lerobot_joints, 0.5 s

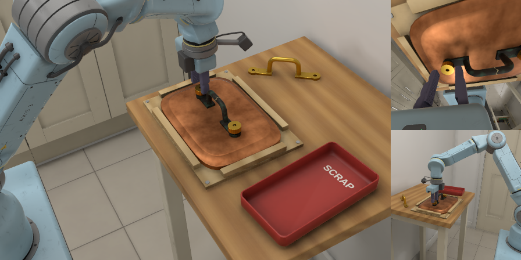R joints 34 36 55 101 -53 72 -167, 553 31 63, 0 0 -100, 1 -100 0, 33. Torso joints 374. Camera 198 -744 709, 29 69 -67, 89 -45 -8
{"j1.pos": 33.8, "j2.pos": 35.9, "j3.pos": 55.4, "j4.pos": 100.7, "j5.pos": -53.4, "j6.pos": 72.3, "j7.pos": -167.3, "grip.pos": 46, "t1.pos": 373.6}

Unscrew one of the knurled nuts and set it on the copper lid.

{"j1.pos": 30.5, "j2.pos": 31.3, "j3.pos": 49.2, "j4.pos": 101.6, "j5.pos": -46.5, "j6.pos": 70.1, "j7.pos": -136.5, "grip.pos": 46, "t1.pos": 373.6}
